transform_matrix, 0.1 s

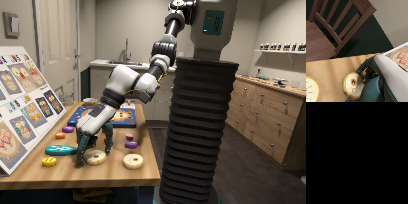R 661 -300 16, 0 0 -100, 89 -46 0, 43, tips 15 7 124, 15 87 126, 6 44 74, -10 40 66, -22 39 59. Base. Camera 1057 -88 305, -95 -16 -28, -20 98 9
matrix: 0.457 0.889 -0.003 0.661 0.889 -0.457 -0.001 -0.300 -0.002 -0.002 -1.000 0.016; gripper: 0.043; thumb: 0.015 0.007 0.124; index: 0.015 0.087 0.126; middle: 0.006 0.044 0.074; ring: -0.010 0.040 0.066; little: -0.022 0.039 0.059
base: 0.000 0.000 0.000

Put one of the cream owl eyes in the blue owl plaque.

matrix: 0.457 0.889 -0.001 0.661 0.889 -0.457 0.000 -0.300 -0.001 -0.001 -1.000 0.013; gripper: 0.044; thumb: 0.015 0.007 0.125; index: 0.015 0.087 0.125; middle: 0.006 0.044 0.075; little: -0.021 0.039 0.060
